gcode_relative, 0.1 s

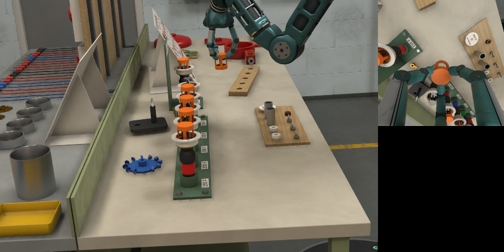R 451 -204 210, 0 -1 -100, -51 86 0, 34, tips 0 -26 151, 22 13 151, -21 12 151. Base. Camera 346 1665 668, 11 -93 -35, -99 -9 -7

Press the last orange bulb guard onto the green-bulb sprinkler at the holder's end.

G91 G1 X15.3 Y17.4 Z6.5 A0.1 B0.1 C2.6 S19.0
